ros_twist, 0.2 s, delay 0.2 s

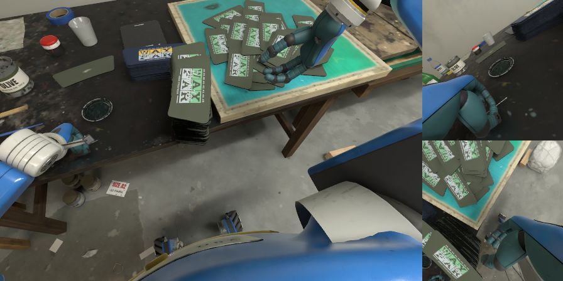R 412 -255 236, 20 88 -42, -9 -41 -91, 27, tips 15 26 125, 21 68 125, 4 68 125. L 515 234 -5, 8 -12 -99, -96 -28 -5, 0, tips 18 -39 106, 19 -51 107, 6 -44 71. Base. Head -19 59. Camera 115 -24 520, 48 -17 -86, -33 -94 0

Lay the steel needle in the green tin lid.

right_twist: {linear: {x: 0.000, y: 0.000, z: 0.000}, angular: {x: 0.00, y: 0.00, z: 0.00}}
right_gripper: {position: 0.027}
right_thumb: {thumb_x: 0.000, thumb_y: 0.000, thumb_z: 0.000}
right_index: {index_x: 0.000, index_y: 0.000, index_z: 0.000}
right_middle: {middle_x: 0.000, middle_y: 0.000, middle_z: 0.000}
left_twist: {linear: {x: 0.002, y: 0.000, z: 0.032}, angular: {x: 0.00, y: 0.00, z: 0.00}}
left_gripper: {position: 0.000}
left_thumb: {thumb_x: 0.000, thumb_y: 0.000, thumb_z: 0.000}
left_index: {index_x: 0.000, index_y: 0.000, index_z: 0.000}
left_middle: {middle_x: 0.000, middle_y: 0.000, middle_z: -0.007}
cmd_vel: {linear: {x: 0.000, y: 0.000}, angular: {z: 0.00}}
head: {pan: 0.00, tilt: 0.00}
